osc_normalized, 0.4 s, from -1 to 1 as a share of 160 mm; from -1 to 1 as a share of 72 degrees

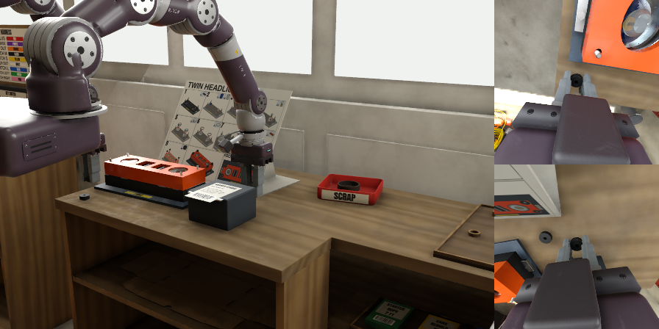R 513 -346 41, 1 -1 -100, -16 -99 1, 22. L 439 99 46, 2 0 -100, -19 -98 0, 23. Base. Camera -675 -856 470, 88 39 -27, 40 -92 -1

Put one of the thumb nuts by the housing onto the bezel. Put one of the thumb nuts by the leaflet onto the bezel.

[0.010, 0.415, 0.326, 0.002, 0.005, 0.070, 0.99, 0.293, -0.106, 0.391, -0.005, -0.001, -0.035, 0.98, 0.000, 0.000, 0.000]
